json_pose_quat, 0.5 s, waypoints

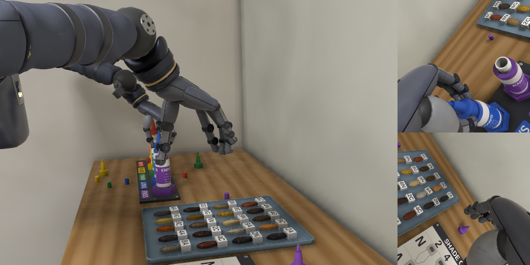R 406 -315 237, 0 0 -100, 96 30 0, 96, tips 15 -12 123, 21 106 124, 4 106 125, -13 107 122, -28 104 102. L 484 266 135, -1 0 -100, -86 51 1, 23, tips 16 -27 124, 24 -64 125, 6 -66 125, -10 -41 57, -22 -41 52. Base. Camera 203 -969 395, 31 93 -18, 94 -32 -5
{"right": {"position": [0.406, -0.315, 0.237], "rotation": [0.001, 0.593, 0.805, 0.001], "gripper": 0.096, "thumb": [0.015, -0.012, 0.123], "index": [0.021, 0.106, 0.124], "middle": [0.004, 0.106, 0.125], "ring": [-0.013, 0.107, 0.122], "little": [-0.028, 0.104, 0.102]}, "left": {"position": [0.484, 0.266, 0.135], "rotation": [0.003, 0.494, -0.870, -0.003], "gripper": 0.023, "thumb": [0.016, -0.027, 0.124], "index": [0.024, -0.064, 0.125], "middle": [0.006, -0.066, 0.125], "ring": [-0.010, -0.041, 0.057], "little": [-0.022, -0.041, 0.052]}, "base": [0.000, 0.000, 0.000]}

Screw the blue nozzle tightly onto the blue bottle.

{"right": {"position": [0.406, -0.315, 0.238], "rotation": [0.001, 0.596, 0.803, -0.001]}, "left": {"position": [0.485, 0.266, 0.134], "rotation": [0.001, 0.218, -0.976, -0.003], "gripper": 0.008, "thumb": [0.017, -0.046, 0.118], "index": [0.022, -0.055, 0.123], "middle": [0.006, -0.057, 0.121], "ring": [-0.010, -0.041, 0.058], "little": [-0.021, -0.042, 0.051]}, "base": [-0.001, 0.000, 0.000]}
